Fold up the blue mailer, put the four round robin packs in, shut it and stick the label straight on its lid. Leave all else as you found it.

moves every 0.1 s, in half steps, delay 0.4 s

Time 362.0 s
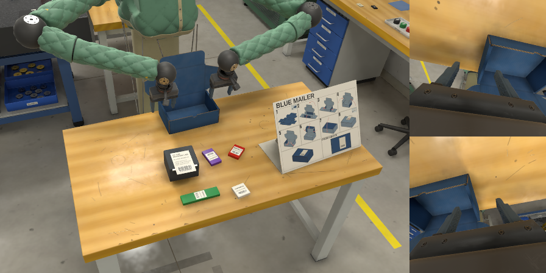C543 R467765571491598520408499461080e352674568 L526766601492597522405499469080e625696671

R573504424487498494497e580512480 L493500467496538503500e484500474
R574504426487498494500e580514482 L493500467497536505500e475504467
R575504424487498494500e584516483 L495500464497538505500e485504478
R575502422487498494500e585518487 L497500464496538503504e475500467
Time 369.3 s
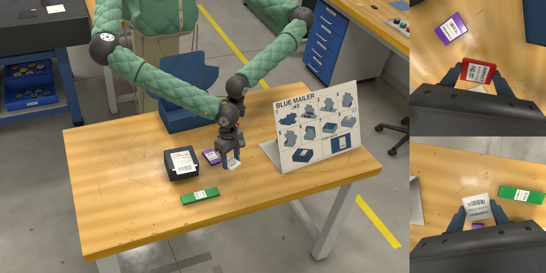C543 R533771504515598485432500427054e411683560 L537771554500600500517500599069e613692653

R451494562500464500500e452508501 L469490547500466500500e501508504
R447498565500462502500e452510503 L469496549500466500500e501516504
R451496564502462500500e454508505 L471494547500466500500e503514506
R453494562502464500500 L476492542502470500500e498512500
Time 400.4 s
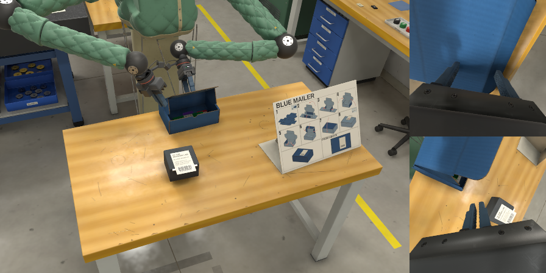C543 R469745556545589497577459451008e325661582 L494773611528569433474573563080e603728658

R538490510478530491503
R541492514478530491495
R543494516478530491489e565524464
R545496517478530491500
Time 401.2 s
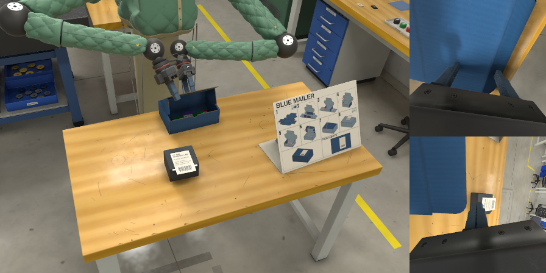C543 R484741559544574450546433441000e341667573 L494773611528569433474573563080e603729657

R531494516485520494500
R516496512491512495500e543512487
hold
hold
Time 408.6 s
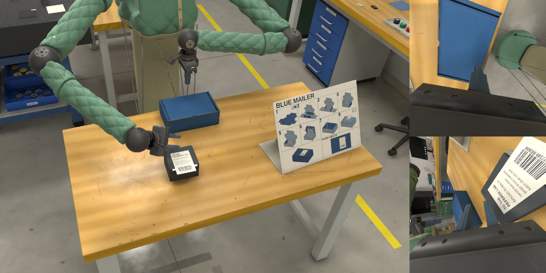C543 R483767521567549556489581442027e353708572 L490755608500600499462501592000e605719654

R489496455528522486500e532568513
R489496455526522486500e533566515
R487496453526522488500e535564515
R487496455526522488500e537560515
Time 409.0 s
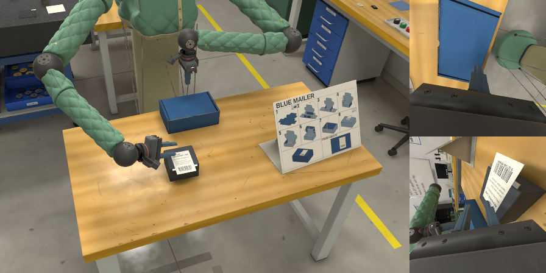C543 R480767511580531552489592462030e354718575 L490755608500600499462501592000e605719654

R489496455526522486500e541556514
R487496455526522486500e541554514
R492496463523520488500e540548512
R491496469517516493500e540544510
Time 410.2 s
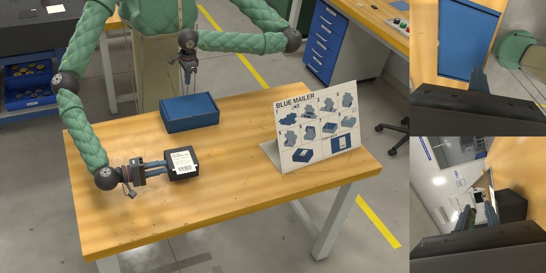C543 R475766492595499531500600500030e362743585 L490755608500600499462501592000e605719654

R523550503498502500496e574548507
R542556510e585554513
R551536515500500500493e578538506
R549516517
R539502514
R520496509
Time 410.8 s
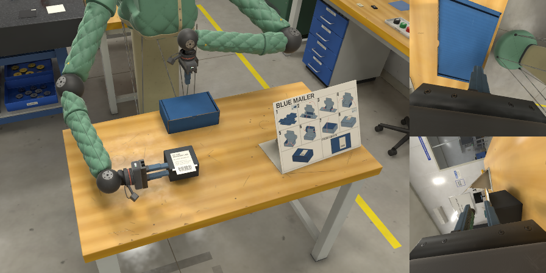C543 R478773492595500530500600500026e370751587 L490755608500600499462501592000e605719654

hold
hold
R500496502500500500476
hold
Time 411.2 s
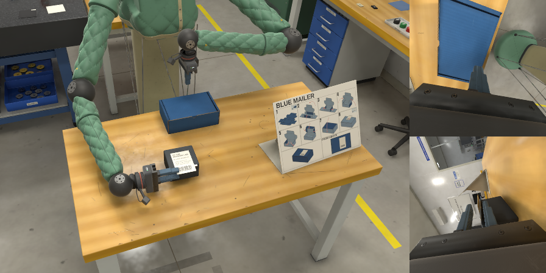C543 R487777494595499530501600500023e376754588 L490755608500600499462501592000e605719654

hold
hold
hold
hold
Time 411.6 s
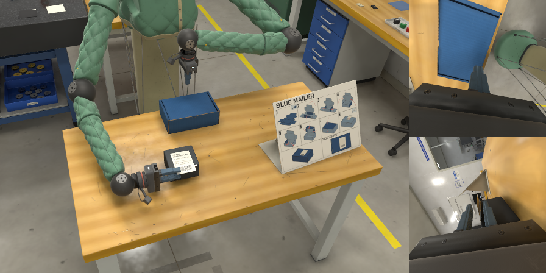C543 R488778494595499530501600500002e376754588 L490755608500600499462501592000e605719654

R503488504
R503474504
R501450506
R501424508
R498416529e467486499
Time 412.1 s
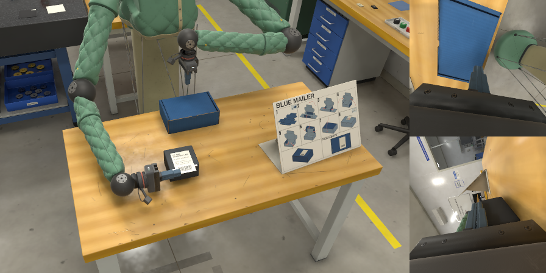C543 R488777494595499531501600500000e376754588 L490755608500600499462501592000e605719654

R497434561498500498500e450500516
R495460590496500499500e440516531
R496482604494498499500e444524541
R496496608495498497500e450526544
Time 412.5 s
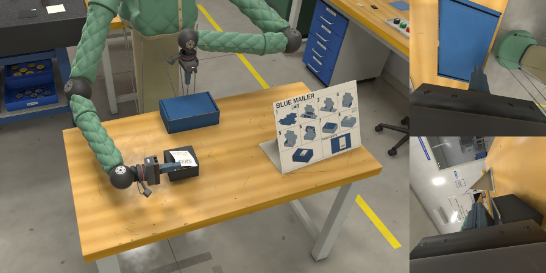C543 R488764497595500530500600500000e369752588 L490755608500600499462501592000e605719654

R498500609495498497500e452524546
R498502608496498499500e454522543
R496500606496498499500e458520543
R496502610496498499500e458518543
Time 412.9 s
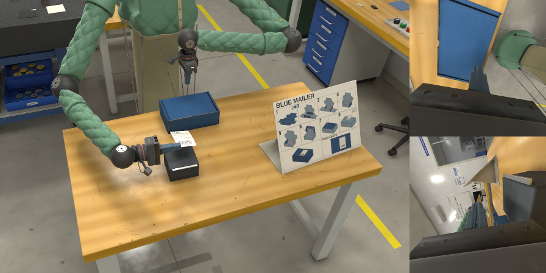C543 R487759517595500531501600496000e352756598 L490755608500600499462501592000e605719654

R496500608495498497500e460514541
R496500610495498497500
R496500606496498499500
R499500611496498499500
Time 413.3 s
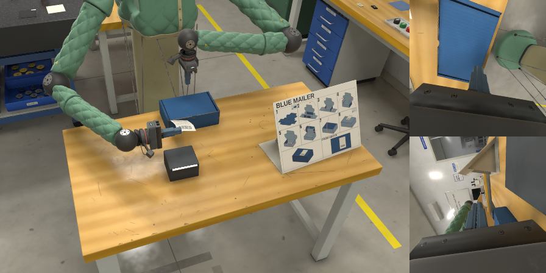C543 R486760540595500531502600493000e340759608 L490755608500600499462501592000e605719654

R498500609494498499500e467504537
R497500598496498499500e472502531
R496500581496498499500e480504525
R499500557498498498500e490506516
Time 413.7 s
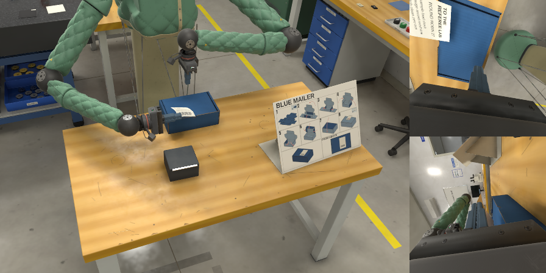C543 R485760563595500532504599490000e329761618 L490755608500600499462501592000e605719654

R501498532e501504506
hold
R501496504
hold
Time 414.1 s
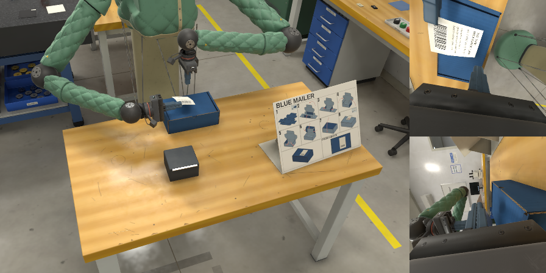C543 R484761581594499533505599487000e322760624 L490755608500600499462501592000e605719654

hold
hold
R503514504 L493516495500502500500
R503532504 L484538488500504500500
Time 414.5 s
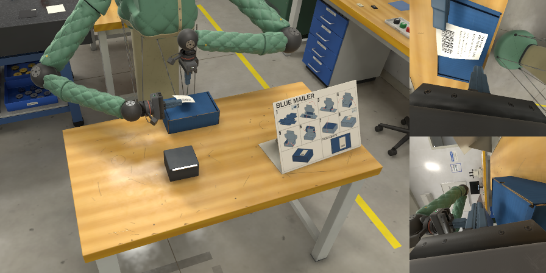C543 R484761582594499533505599487000e322760625 L490755608500600499462501592000e605719654

R502540502 L477560483500506500500
R502536502 L477568479500508500500
R501522504 L482570487
L493556495
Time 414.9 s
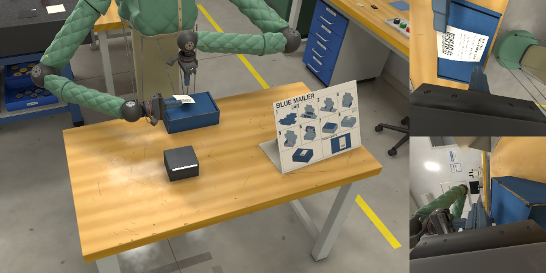C543 R484765582594499533505599487000e323762626 L487761606500600500463500593000e603721653

L498538502498502502500e497514507
R502496502498500500514 L501522504
L500508502
hold
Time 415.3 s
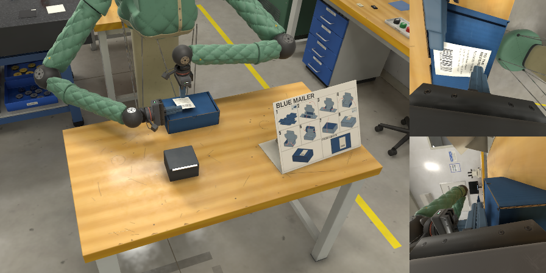C543 R484770582594499533505599487000e324764628 L484775603500600500466500594000e599728653

hold
R498498502
R488496498 L500506502500500500500
R472496492
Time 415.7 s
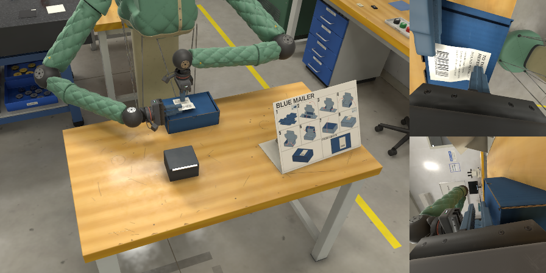C543 R484769582594500533505599487014e324764628 L484776604500600500467500594000e599728654

R453494485e476482504
R445486482e470476503 L502502500500500500511
R440464481e466468501 L503484493
R443444482e463462498 L509466480498498500525
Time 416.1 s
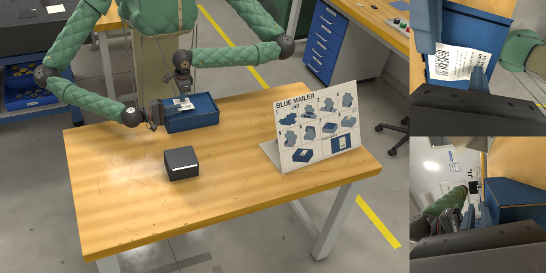C543 R482769581594500533505599487014e323763629 L484776604500600500467500595000e599728653

R449444485e467462497 L517466455
R460454490 L525482436500500500509
R477470495 L520506446
L512526472
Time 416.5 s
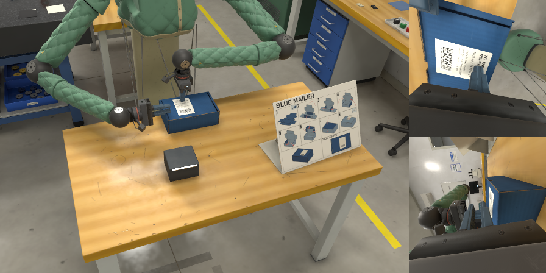C543 R469763576594500533505599487014e313755630 L485773601500600500467500594019e599726652

L505530491
L502522500
L501510504498500500500
L501506504
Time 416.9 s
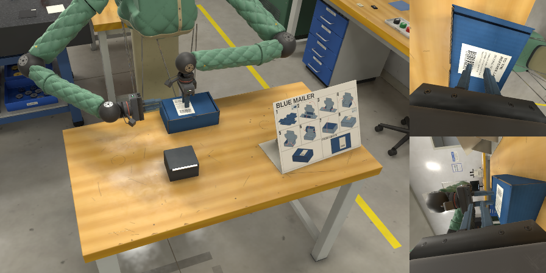C543 R463757574594500533505599487014e309751630 L489774590500600501467500594028e599725651

hold
hold
R494472499500500500513 L501474504
R485446496500500500533 L505438505500500500510
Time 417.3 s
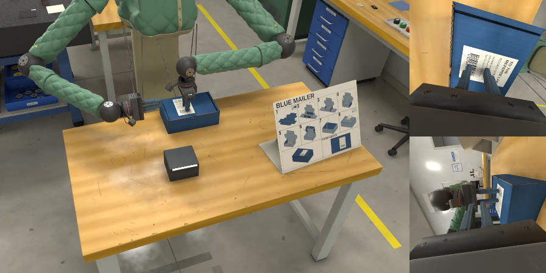C543 R463757574594500533505599487014e309751630 L489776590500600500467500594028e599726651

R477424495 L518408513
R475412496500500500540 L534398525498500500523
R477418495e491482493 L548400535
R482436499e500498498 L554406536500500500509
R490464500e506506499 L549422531
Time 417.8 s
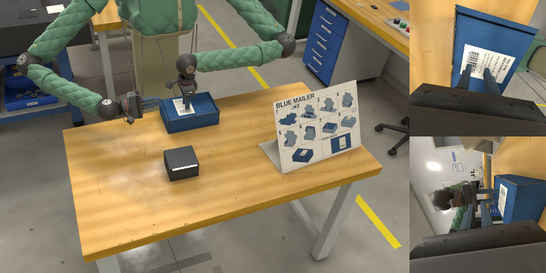C543 R461750573594499533505599487031e306746629 L490768590500600500467500594036e601721651

L540438524
L525462516
L512484510
L503494506
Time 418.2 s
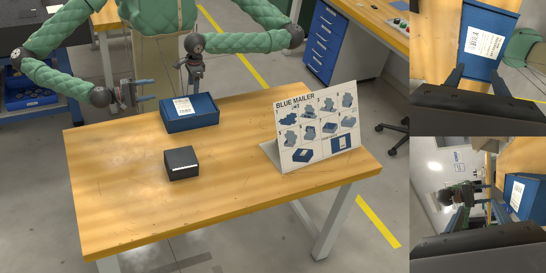C543 R456734572594500533505599487060e303742629 L501746598500600499467501594060e610711656

L500496502
hold
hold
hold
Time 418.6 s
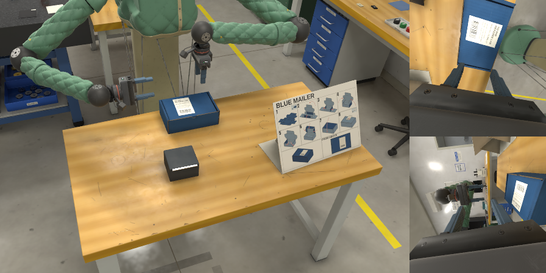C543 R456734572594499533505599487060e303742629 L504741600500600500467500594060e613708658

hold
hold
hold
hold
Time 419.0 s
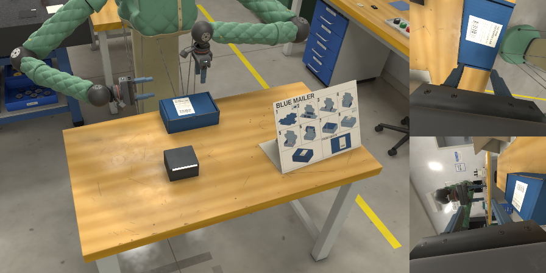C543 R456734572594499533505599487060e303742629 L504741599500600500467500594060e613708658

hold
hold
hold
hold
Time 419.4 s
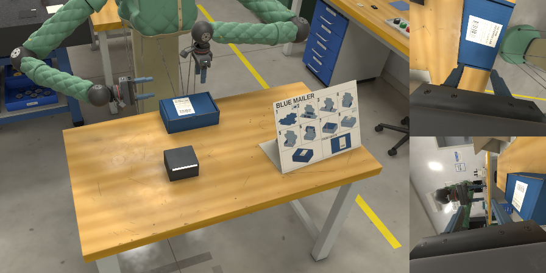C543 R456734572594499533505599487060e303742629 L504741599500600500467500594060e613708658

done
